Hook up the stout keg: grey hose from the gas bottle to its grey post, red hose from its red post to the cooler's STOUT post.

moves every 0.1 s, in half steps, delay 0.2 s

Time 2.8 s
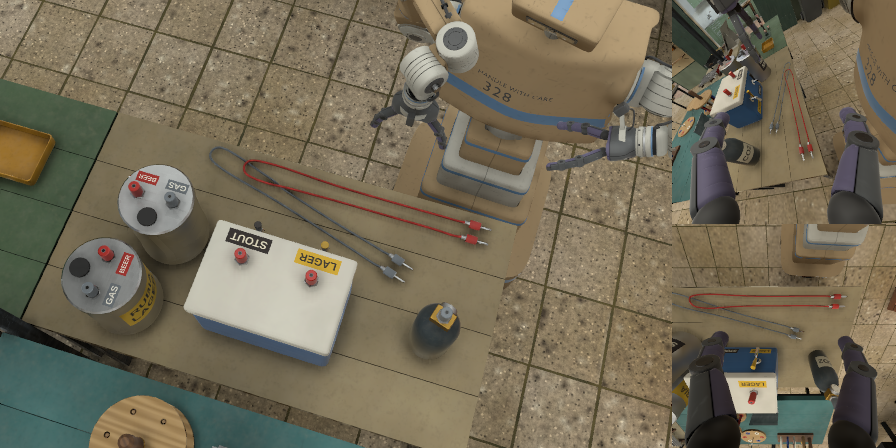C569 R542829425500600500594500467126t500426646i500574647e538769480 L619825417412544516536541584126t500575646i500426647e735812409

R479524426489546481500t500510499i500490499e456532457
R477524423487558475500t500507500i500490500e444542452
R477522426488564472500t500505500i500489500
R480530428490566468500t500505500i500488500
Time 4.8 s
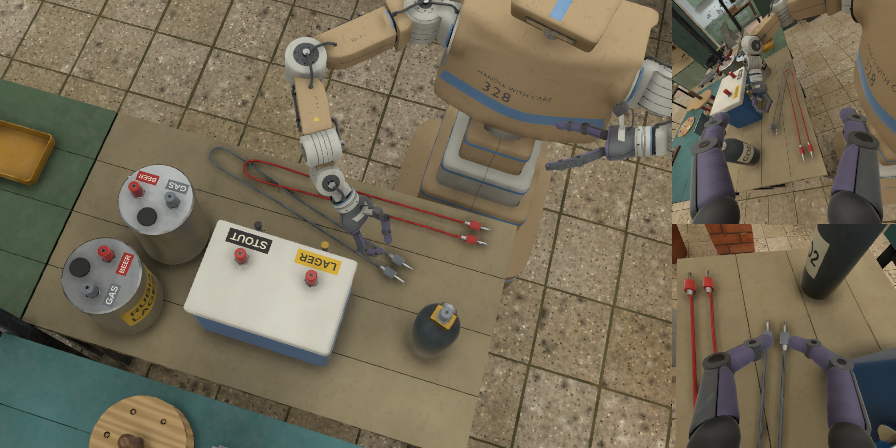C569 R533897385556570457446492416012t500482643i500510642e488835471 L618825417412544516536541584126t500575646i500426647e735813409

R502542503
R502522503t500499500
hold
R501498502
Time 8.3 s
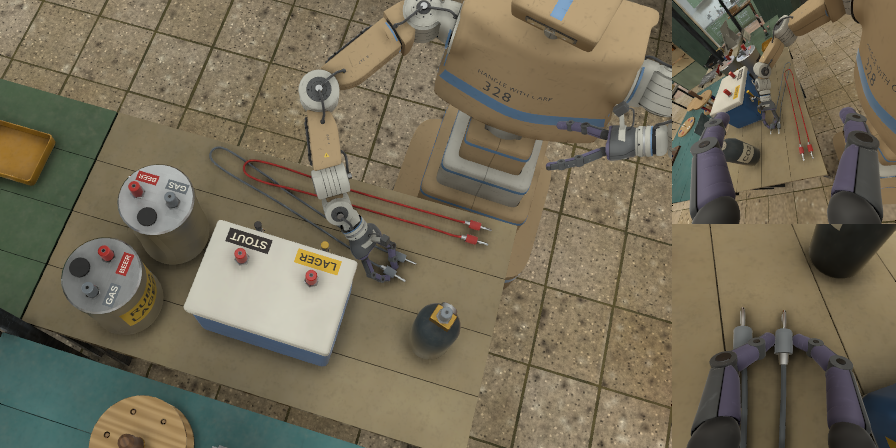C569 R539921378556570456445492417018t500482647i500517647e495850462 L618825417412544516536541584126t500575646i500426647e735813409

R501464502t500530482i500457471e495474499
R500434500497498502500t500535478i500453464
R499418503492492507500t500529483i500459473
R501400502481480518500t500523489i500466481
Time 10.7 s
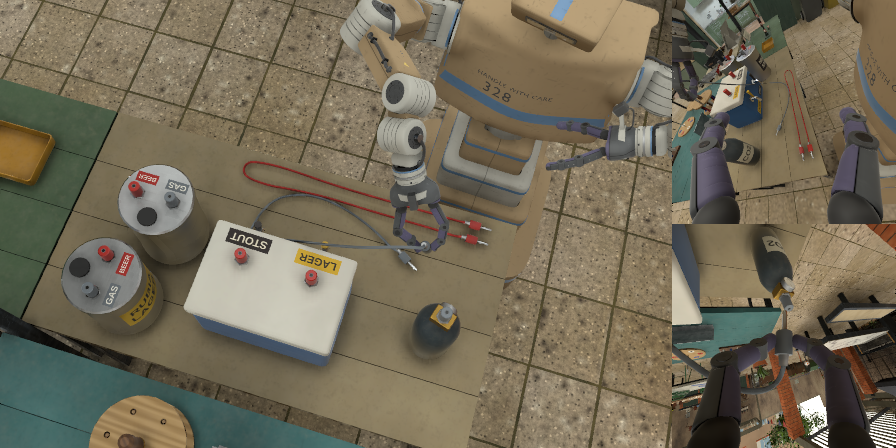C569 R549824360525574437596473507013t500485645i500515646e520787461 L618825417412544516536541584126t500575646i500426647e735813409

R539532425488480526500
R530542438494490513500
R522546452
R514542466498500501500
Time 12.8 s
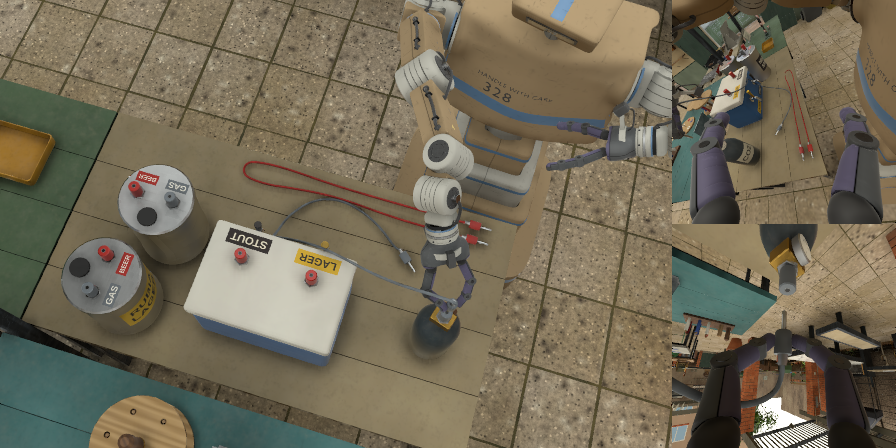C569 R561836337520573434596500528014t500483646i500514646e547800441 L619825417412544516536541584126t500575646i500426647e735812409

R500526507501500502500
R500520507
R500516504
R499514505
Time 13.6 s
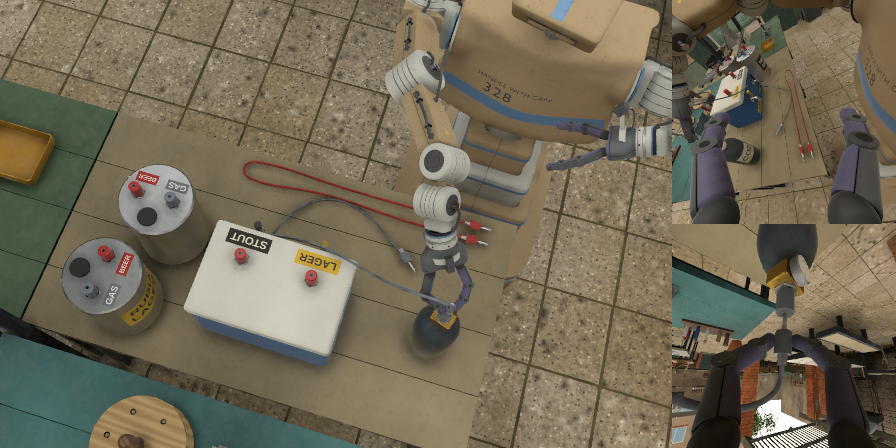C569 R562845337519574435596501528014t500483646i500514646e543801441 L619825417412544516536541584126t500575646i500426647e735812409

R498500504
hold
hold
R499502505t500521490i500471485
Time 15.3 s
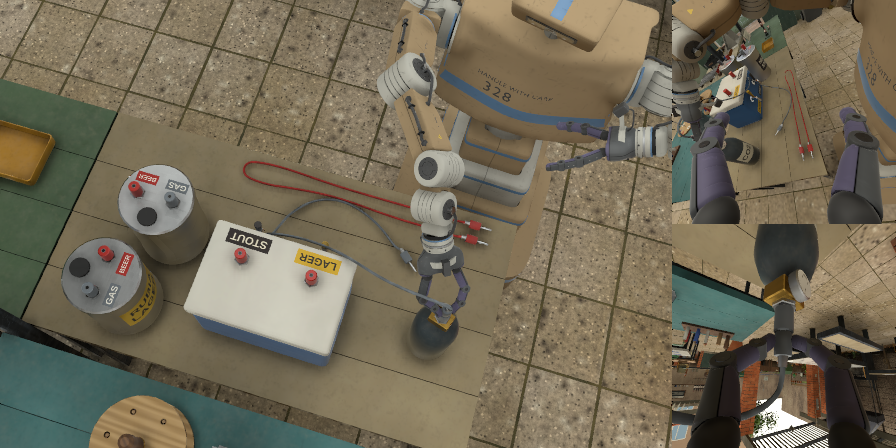C569 R561852337518573434596501528013t500484644i500514645e539803440 L618825416412544516536541584126t500575646i500426647e734813408

hold
hold
R502496508
R501492509
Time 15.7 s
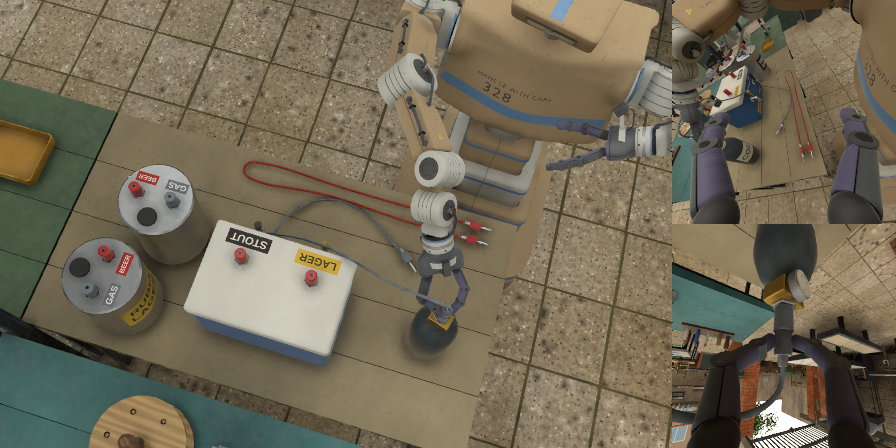C569 R561851337518573434596501528013t500484644i500514645e540803440 L618825417412544516536541584126t500575646i500426647e735813409

hold
hold
hold
Rt500530483i500459472
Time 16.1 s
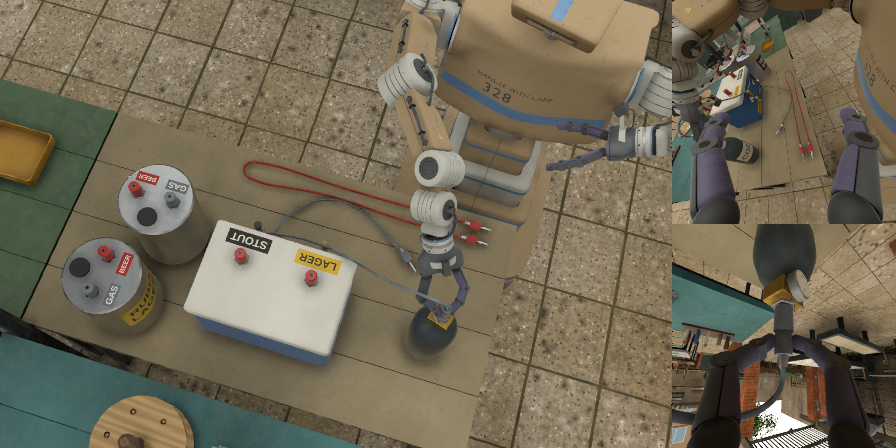C569 R561851337518574435596501528013t500484644i500514645e539803440 L618825416412544516536541584126t500575646i500426647e735813409

Rt500511496i500484494
Rt500499500i500501500
Rt500497500i500503500
Rt500497500i500505500
Rt500494499i500510500
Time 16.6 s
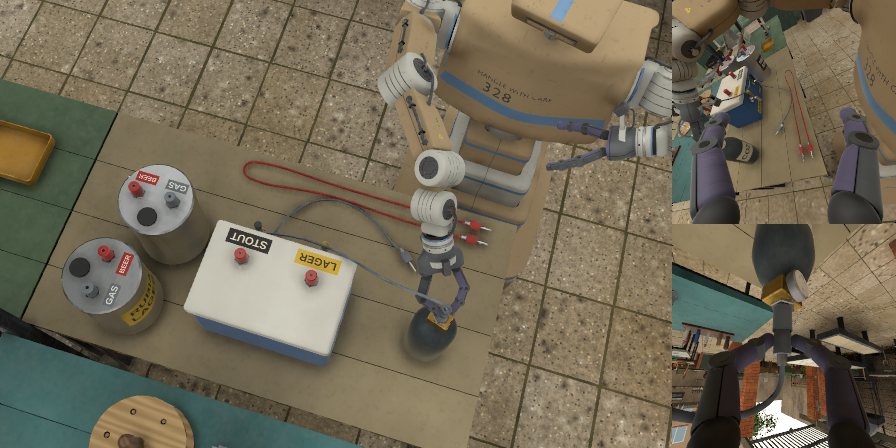C569 R561851337518574435596501528017t500481646i500515646e539803441 L619825417412544516536541584126t500575646i500426647e735813409

Rt500495499i500509501
R503496505
R501494506t500499500
R497486514t500501500
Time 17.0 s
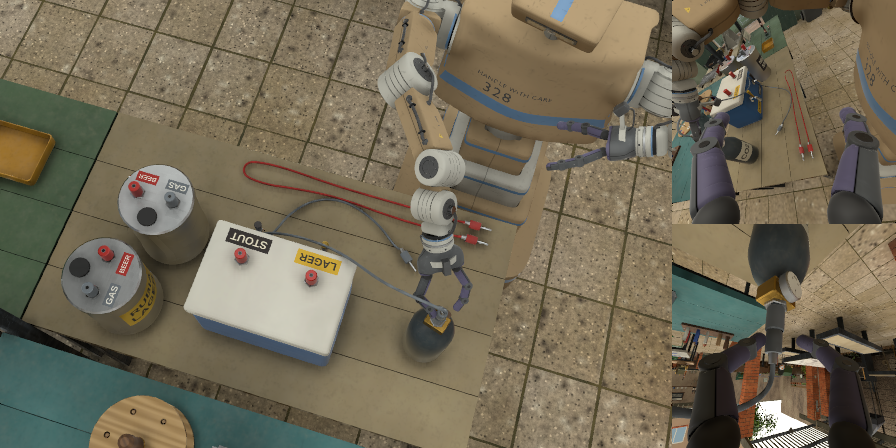C569 R561851338519574435596501528036t500470646i500523646e539803441 L619825417412544516536541584126t500575646i500426647e735813409

R492474526t500502500i500501500e487474517
R488458538t500503500
R485446549t500503500
R482434560
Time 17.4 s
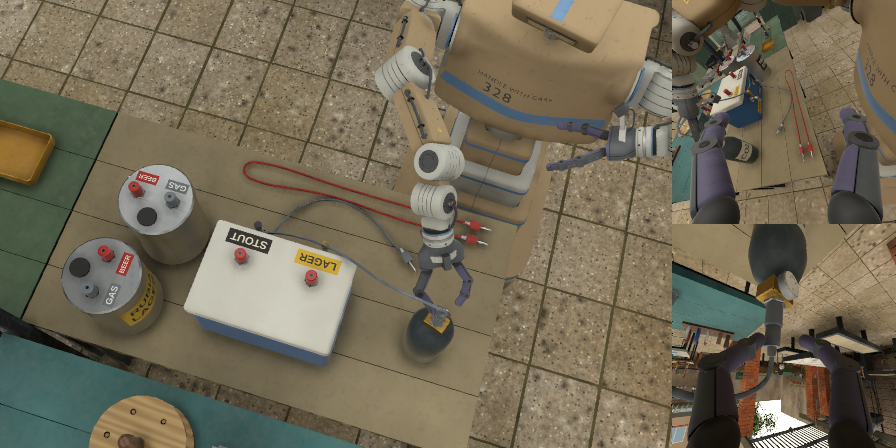C569 R561847340519574435596501528038t500471646i500525646e538800442 L619825417412544516536541584126t500575646i500426647e735812409

R480428568
R481424570
R482426567
R483432561
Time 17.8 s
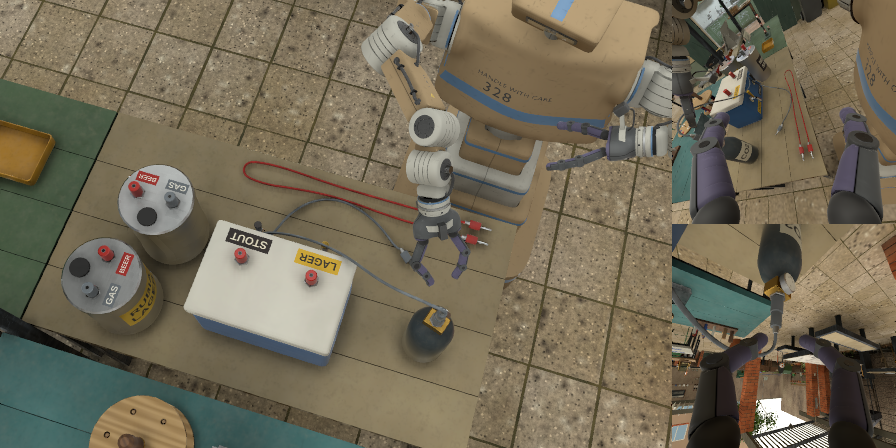C569 R557834352519573434596501528036t500473646i500526646e531790452 L619825417412544516536541584126t500575646i500426647e735812409

R483442554
R485450546
R489460537
R493474523
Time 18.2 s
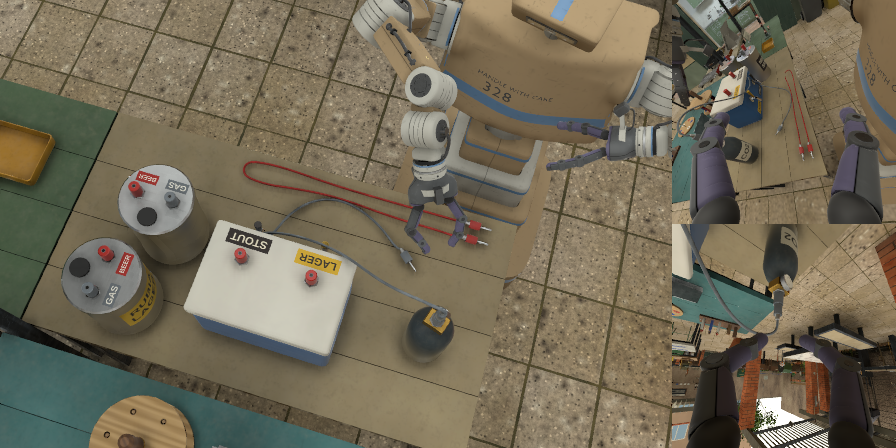C569 R554821364519573435596501528036t500473646i500526646e526782463 L619825417412544516536541584126t500575646i500426647e735813409

hold
hold
hold
hold
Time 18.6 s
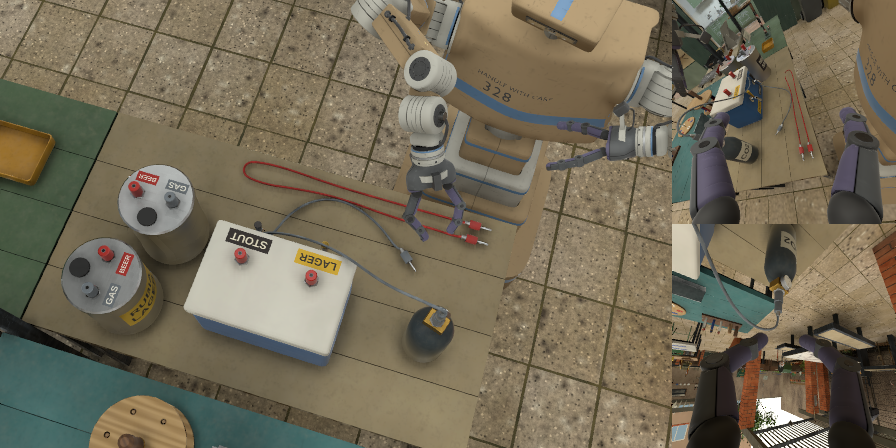C569 R553817367519574435596501528036t500473646i500526646e525780467 L618825417412544516536541584126t500575646i500426647e735813409

hold
R499498503
R500496500
hold
R499498503
hold
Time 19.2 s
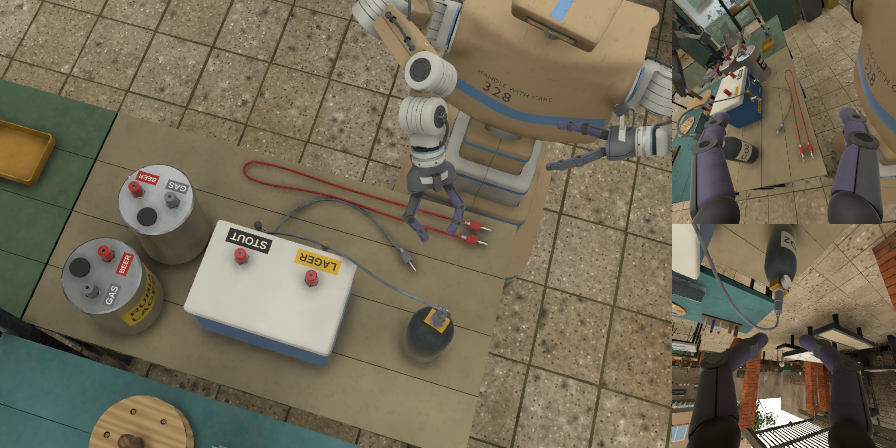C569 R553817367519574435596501528036t500473646i500526646e526780466 L618825417412544516536541584126t500575646i500426647e735813409

hold
R499494503 L499494503
R499486503e501494495 L499488503e496496493
R500476504e499486491 L499476505e497484495
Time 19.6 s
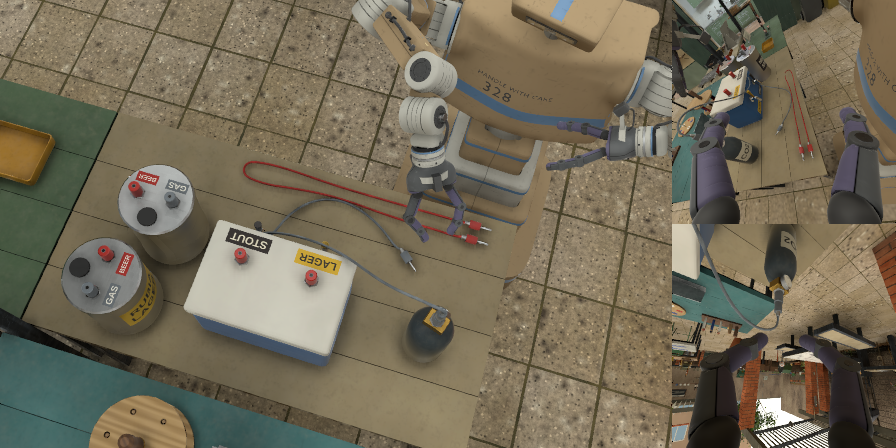C569 R553817367519574435596501528036t500473646i500526646e526780466 L618825417412544516536541584126t500575646i500426647e735813409

R499466505e497478488 L500464507e499464503
R499456505e500472488 L500454507498500501500e501454506
R499448503e504466488 L500444507e500450504
R499442503e509462488 L501438509497500499500e498448504
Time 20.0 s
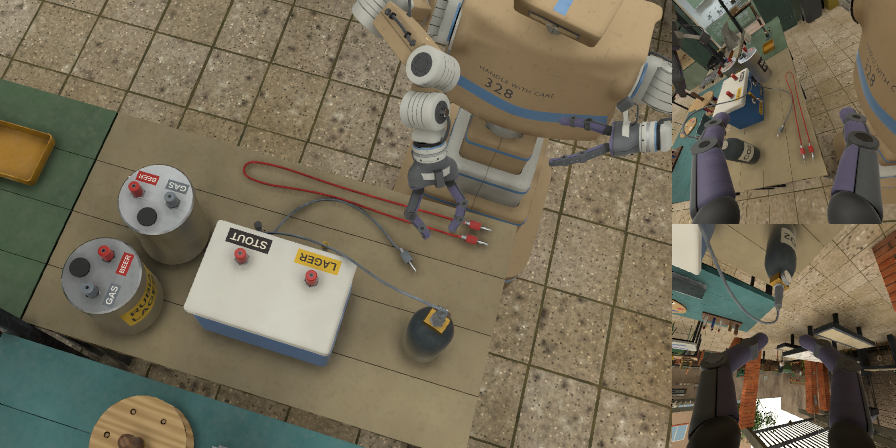C569 R553812367519574435596501528036t500473646i500526646e526777466 L619819417412544516536541584126t500575646i500426647e734809409

R499446503e507462489 L502440508497500499500e498450504
R499450503e505462492 L500444507e499452503
R499454503e505464492 L499450505498500501500e499454503
R498458504e502466492 L499454505e501458502
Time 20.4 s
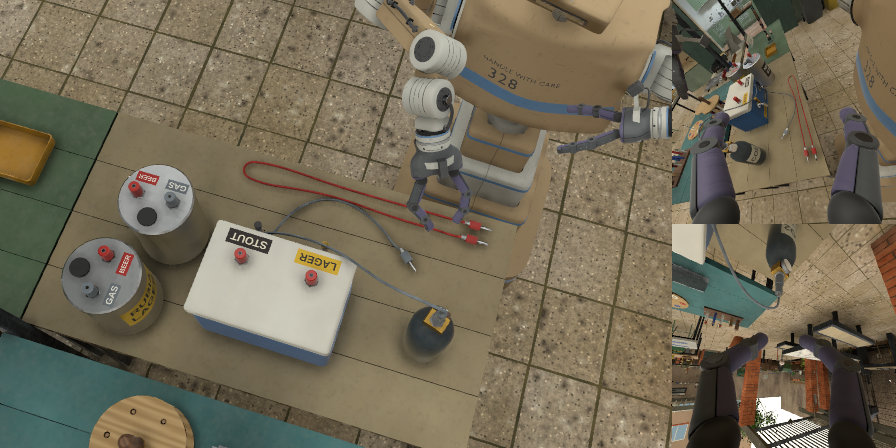C569 R553801367519574435596501529036t500473646i500526646e527769464 L619807418411544516536542583126t500575646i500426647e735798410

R498454504e502464492 L501450506498500501500e501456502
R500454504e503462493 L500450507498500501500e501456502
R500456504e503462493 L500452507e501456502
R499454503e505462492 L500452507e498454501
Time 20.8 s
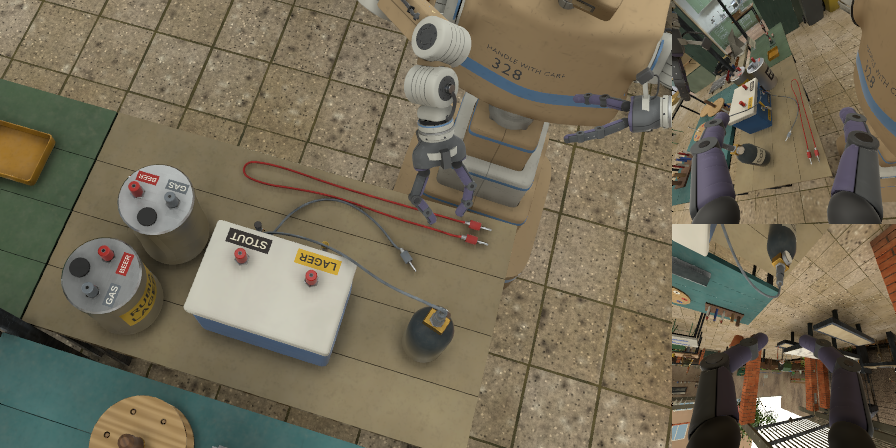C569 R553792367519574435596501528036t500473646i500526646e527761463 L619798419411543515535543583126t500575646i500426647e735789411

R498454504e505462492 L500450504498500501500e498454501
R499456503e503462493 L499452505e500456500
R499458503e502462492 L499452505e500456500
R499456503e504462491 L500452507e498456501
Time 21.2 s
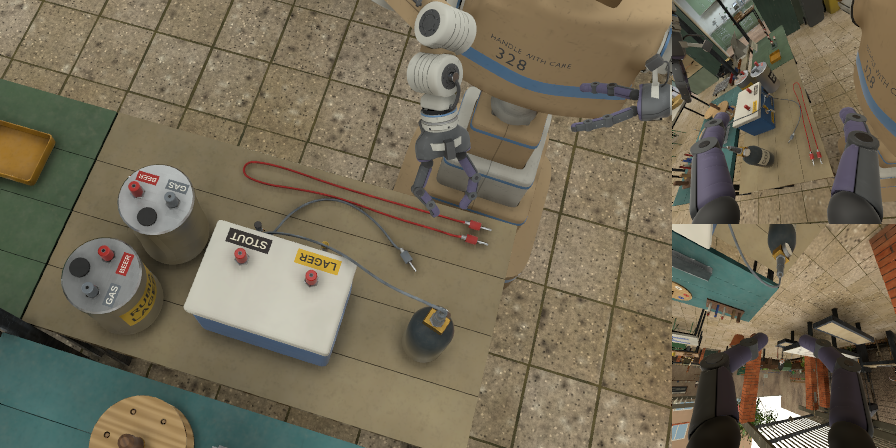C569 R553783367519574435596501528036t500473646i500526646e527753462 L619788419411543515535544582126t500575646i500426647e735780412

R498452504e505462492 L500450504e498454501
R499454505e503462493 L500454504497500499500e500456500
R499456505e502464492 L500454504e498456501
R498456504e504464491 L499454505e499456498
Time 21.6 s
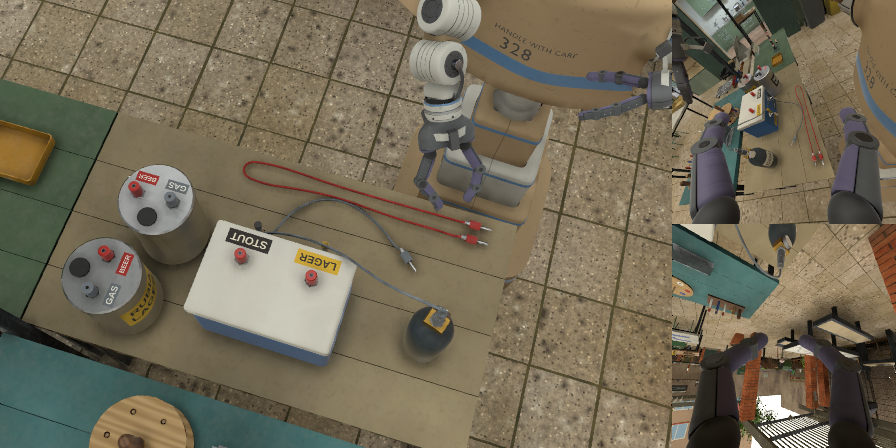C569 R553774367519574435596501528036t500473646i500526646e527745462 L620779419411543515535544582126t500575646i500426647e735770412

R499456503e504464491 L499454505e499456498
R499464503e497468490 L499462505e500460500
R499474503e494476490 L498472504e502468499
R498486504e497490490 L498484504
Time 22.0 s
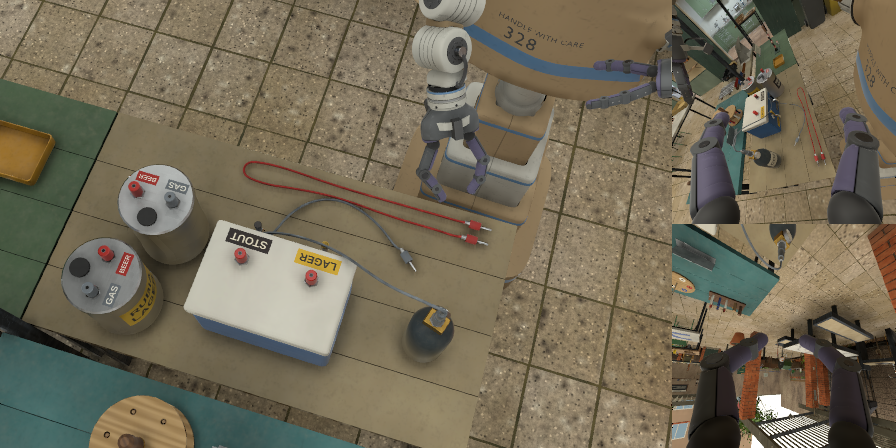C569 R553766367519574435596501528036t500473646i500526646e527737461 L620770420411543514535545582126t500575646i500426647e736761412

Re502500492
hold
hold
hold
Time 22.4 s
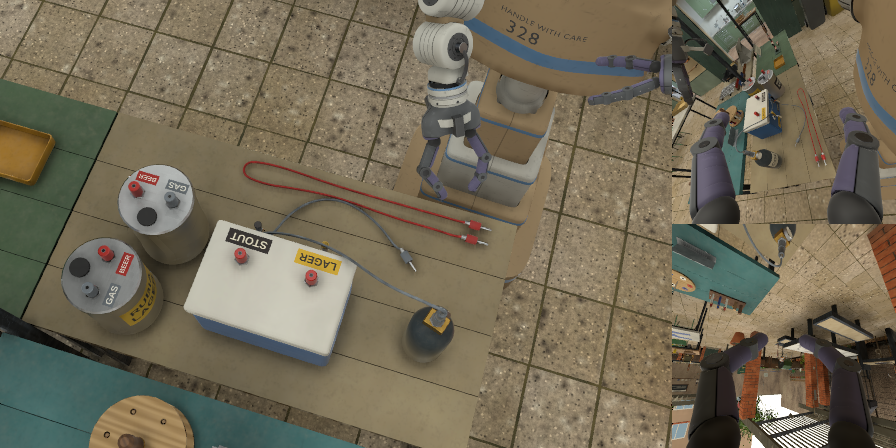C569 R553764366519574435596501528036t500473646i500526646e526734459 L619768420411543514535545582126t500575646i500426647e736757412

hold
B501497505
B504488519
B509477537
B512470549
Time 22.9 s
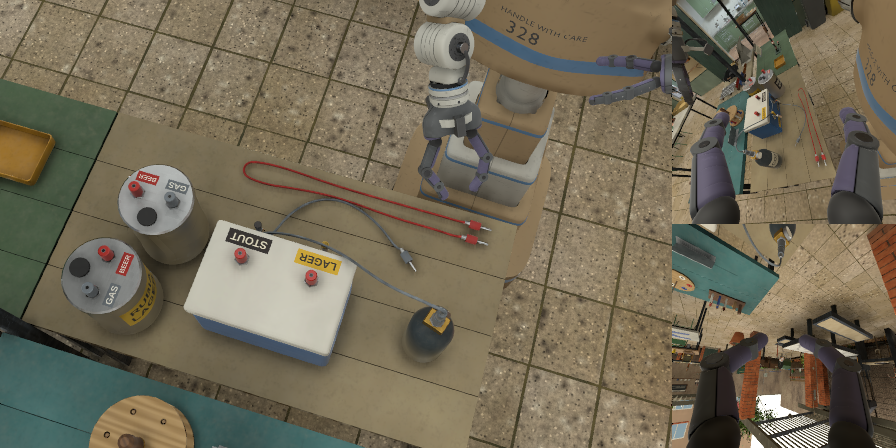C569 R554763366519574435596501529036t500473646i500526646e526734459 L620768420411543513534545582126t500575646i500426647e736757413

B512469550
B508475539
B504487520
hold
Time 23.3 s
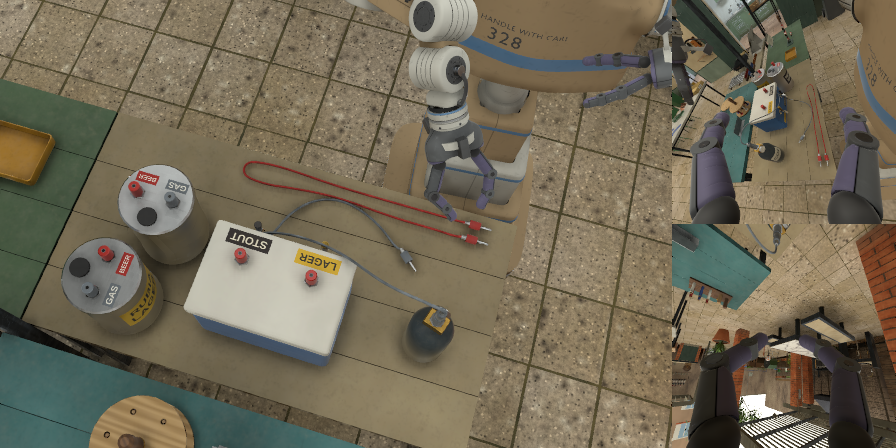C569 R556764357528574438591500541036t500473646i500526646e518734447 L614768419410544502524545586126t500575646i500426647e732756426

hold
hold
hold
hold
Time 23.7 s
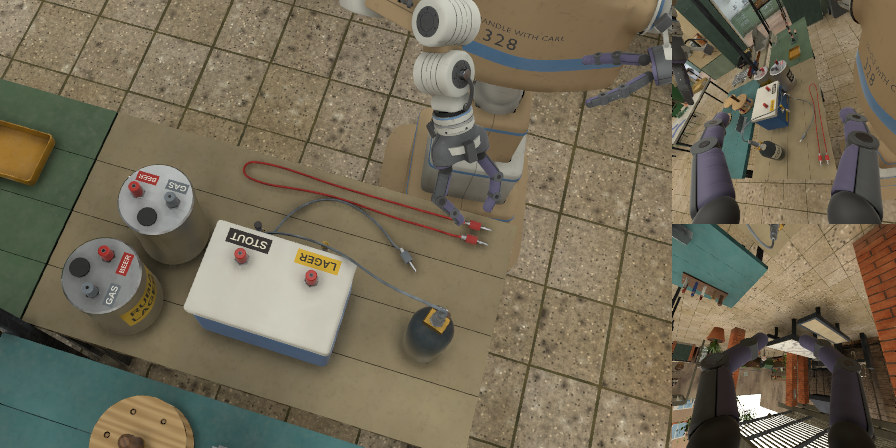C569 R559763356529574439590501543036t500473646i500526646e517734443 L616767420410543500521545586126t500575646i500426647e731757431

hold
hold
hold
hold
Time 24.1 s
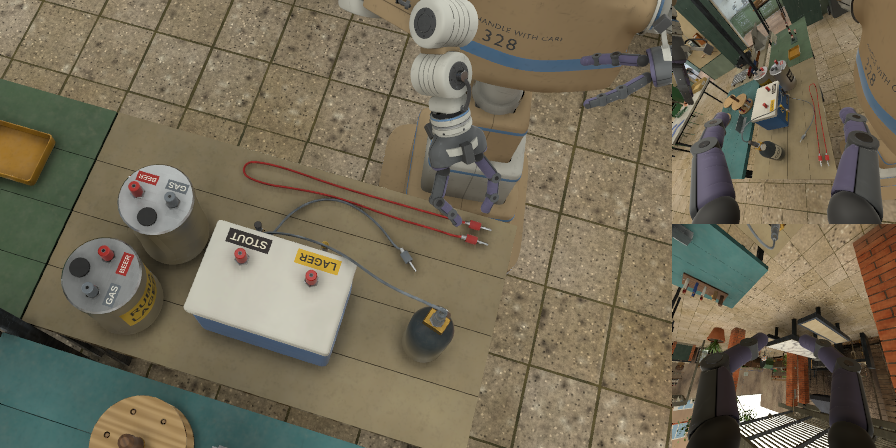C569 R558764356529574439590501543036t500473646i500526646e517734443 L615768419410543500522545587126t500575646i500426647e731757430

hold
R490512523499502498500e470504510
R485530543502506495500e438512518
R479554556506516487500e420530515
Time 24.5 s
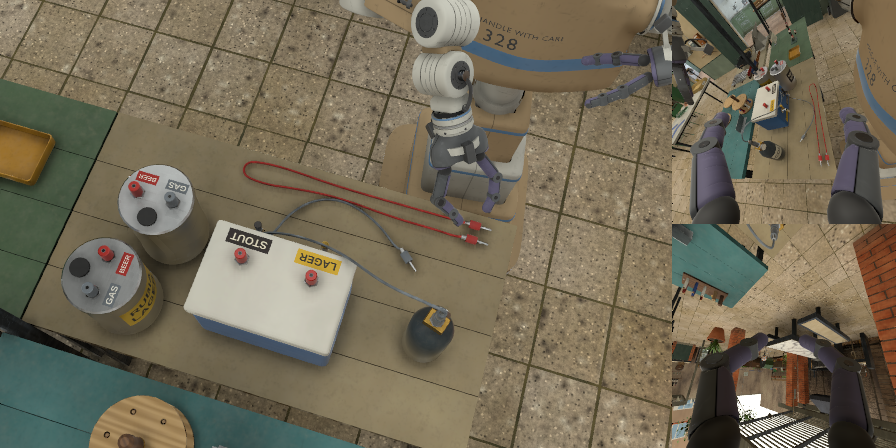C569 R558764356529574439590501543036t500473646i500526646e517734443 L615768419410543500522545587126t500575646i500426647e731757431

R482576552510526477500e421550506
R484592545516536466500e429562500
R488596539520546458500
R490594534523550454500
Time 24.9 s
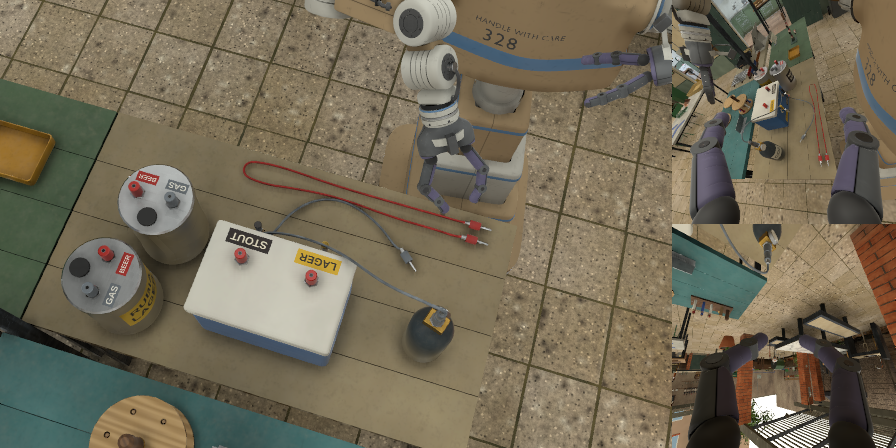C569 R555776366529573438595488530036t500473646i500526646e502740447 L615768420410543500522545586126t500575646i500426647e731757431

R492594533522552453500
R492590529522550453500
R492592529523550454500
R491592527523550454500
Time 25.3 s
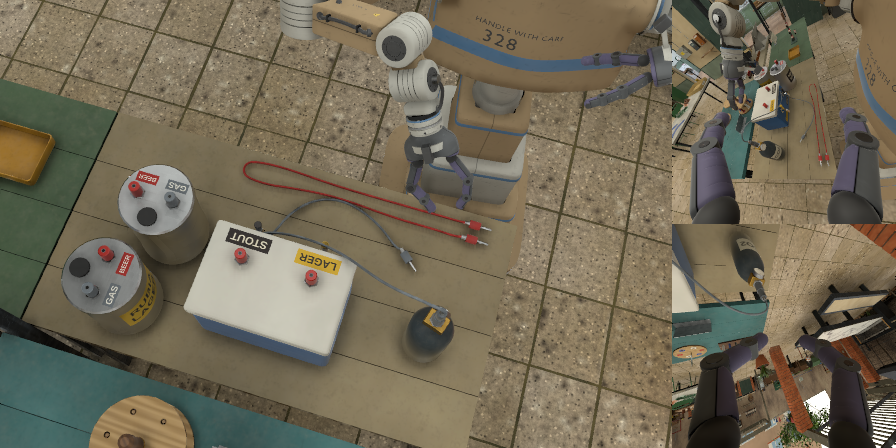C569 R553796372530572438589456493036t500473646i500526646e491753446 L615768419410543500522545587126t500575646i500426647e731757431

R491596527523552454500
R492594524522552453500
R492592524523550454500
R492594524524550452500
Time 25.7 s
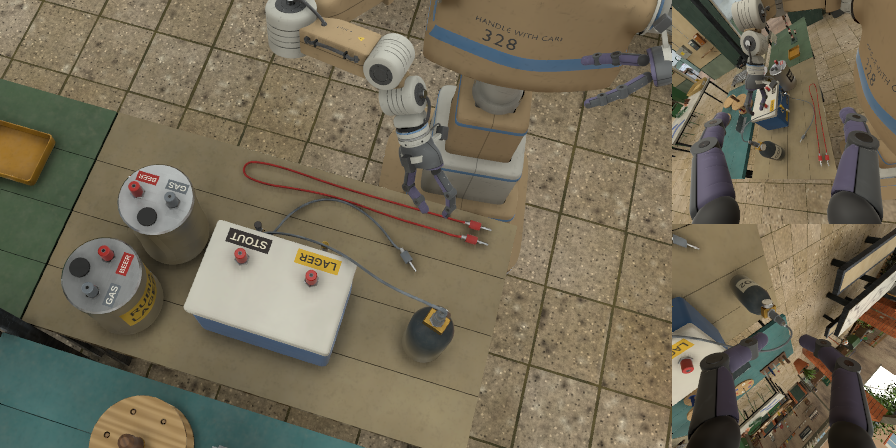C569 R551816377532572438562435456036t500473646i500526646e484767447 L615768419410543500522545587126t500575646i500426647e731757431

R494592522523550454500
R494594524523550454500
R494594524523550454500
R494594522523550454500e486566529
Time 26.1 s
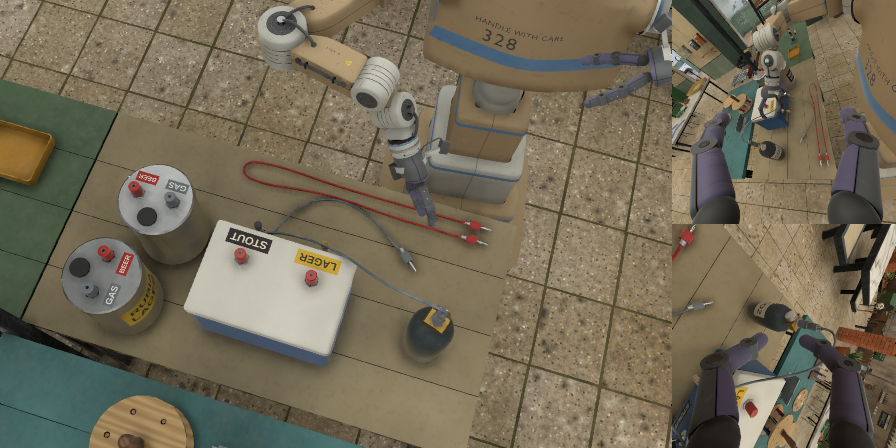C569 R550836381533572439518431430036t500473646i500526646e479781450 L615768419410543500522545587126t500575646i500426647e731757431

R494592522523550454500e488558530
R494594522525550454500e492564533
R494594522525550454500e495568536
R493594520523550454500e502564533
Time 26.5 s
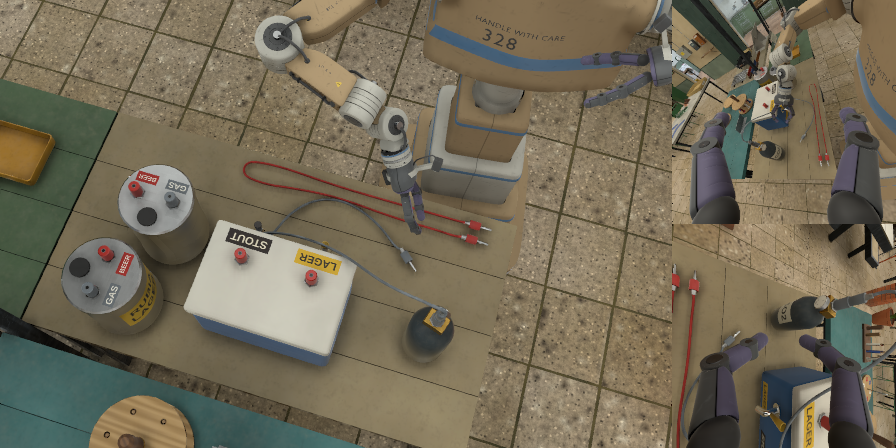C569 R549856386534571439470446421036t500473646i500526646e477795455 L615768419410543500522545587126t500575646i500426647e731757431

R493594520523548454500
R494600522523548454500
R495602521522544457500
R495602521515534468500
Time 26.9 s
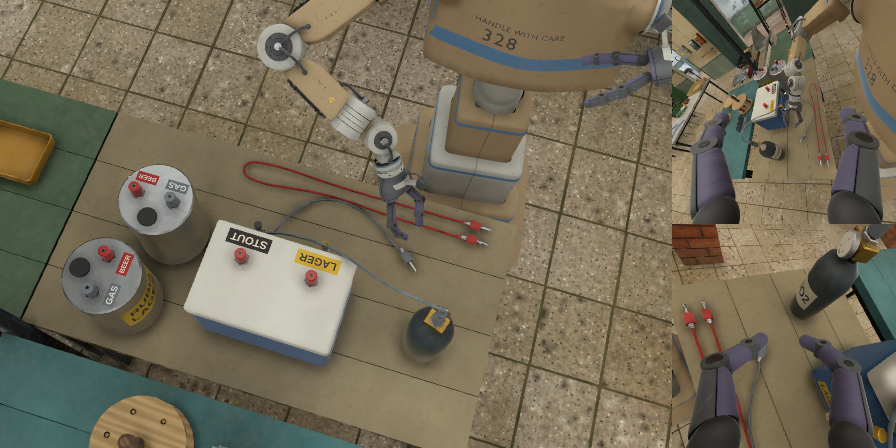C569 R548876389536570439430477432036t500473646i500526646e477808462 L615768419410543500522545587126t500575646i500426647e731757431

R495596519509522479500
R496584517504510490500e524542508
R499572513e523532499
R498558512
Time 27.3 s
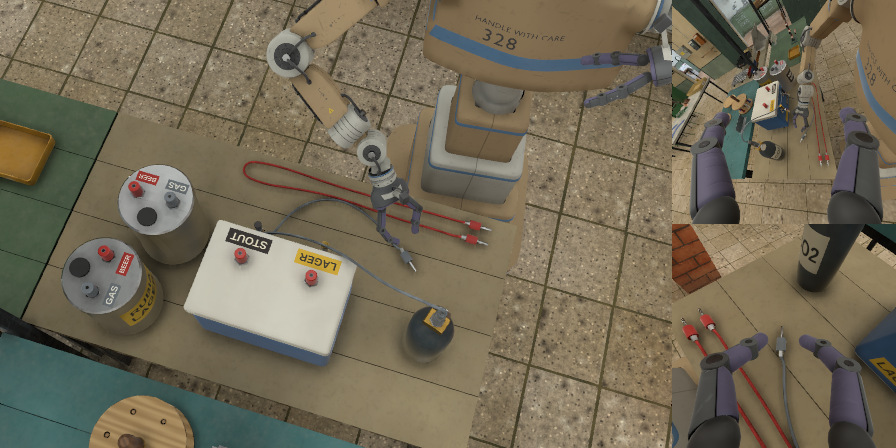C569 R546897393537570438414499448036t500473646i500526646e481820468 L615768419410543500522545587126t500575646i500426647e731757430

R499542509
R500522506
hold
hold
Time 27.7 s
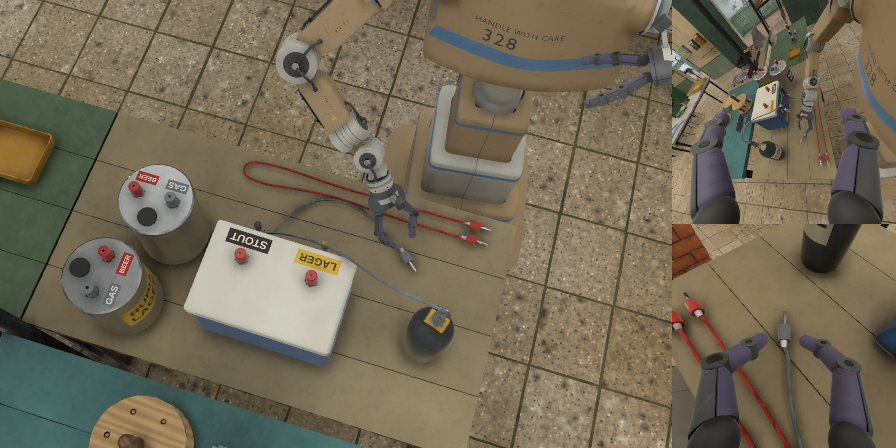C569 R546908395537569439414500448036t500473646i500526646e485826469 L615768419410543500522545587126t500575646i500426647e731757430

hold
hold
R500496500
hold
R502496499500502500500
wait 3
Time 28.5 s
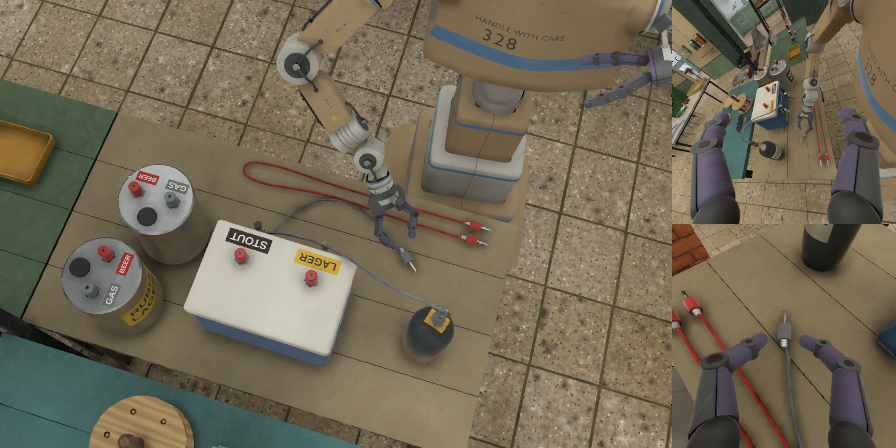C569 R546909395537569438414500449036t500473646i500526646e485827469 L615768419410543500522545587126t500575646i500426647e731757430

R507516491t500504499i500495499
R513536480t500516495i500477492
R516546474t500506499i500492498
R515546477t500517494i500476490
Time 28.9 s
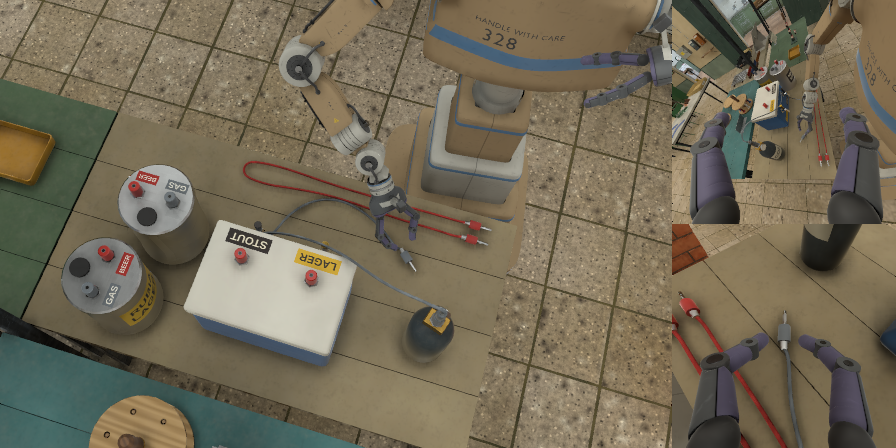C569 R547911393537569438414500449031t500475645i500523646e486828468 L615767420410543500522545586126t500575646i500426647e731757430

R512536482t500493503i500511504
R510526487t500492503
R503518497t500488504i500518507
Ri500509503
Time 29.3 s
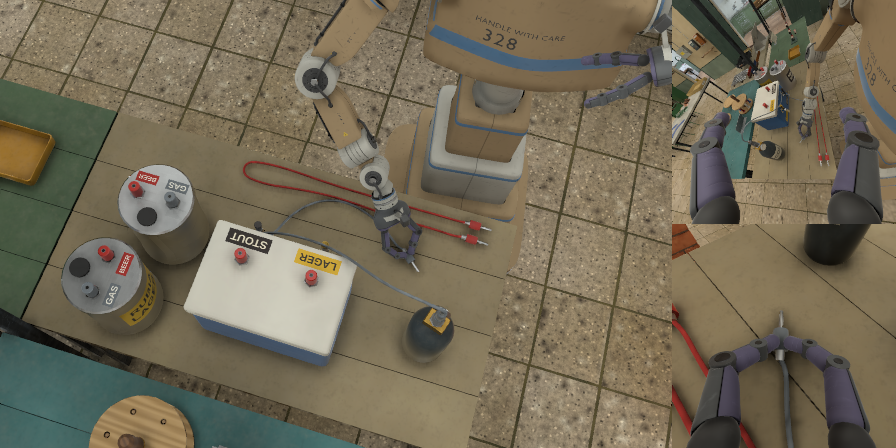C569 R550919388537569438414500449011t500484644i500511643e495833464 L615767419410543500522545586126t500575646i500426647e731757430

R499498503t500499501i500503501
Rt500501500i500499500
hold
hold
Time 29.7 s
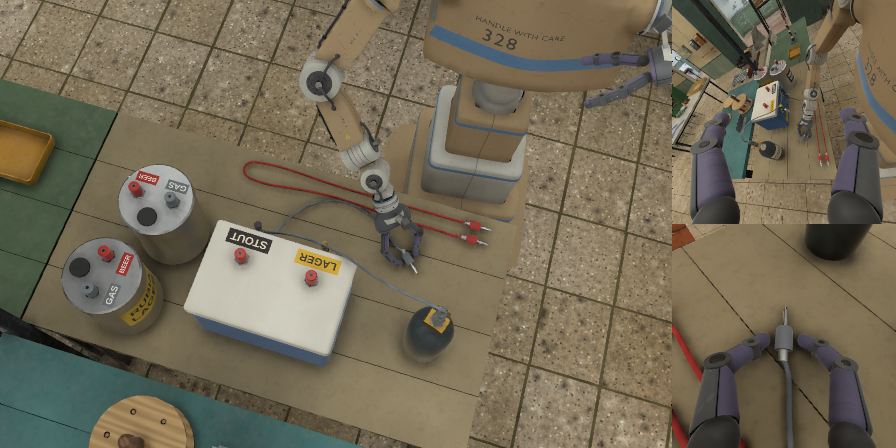C569 R550921388537569438414500449031t500476646i500524647e497835463 L615768419410543500522545587126t500575646i500426647e731757430

R504498499t500506500i500494500
R505498496t500505500i500494500
Rt500505500i500494500
R500498500t500505500i500493499
R501498502t500505500i500493499
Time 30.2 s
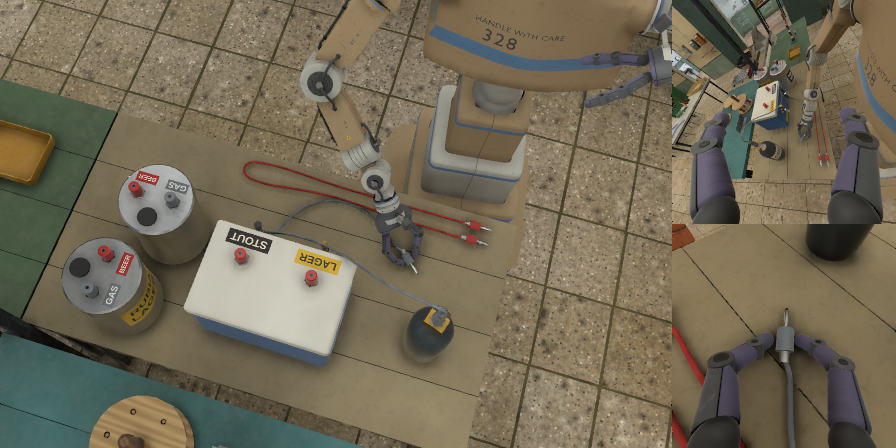C569 R551921387537569438414500449022t500481646i500519647e498835463 L615768419410543500522545587126t500575646i500426647e731757430

R501496502t500508497i500487495
R499480503t500523487i500465480e489488494
R496460501t500536476i500450461e476478494
R491438504t500538473i500448455e461468500
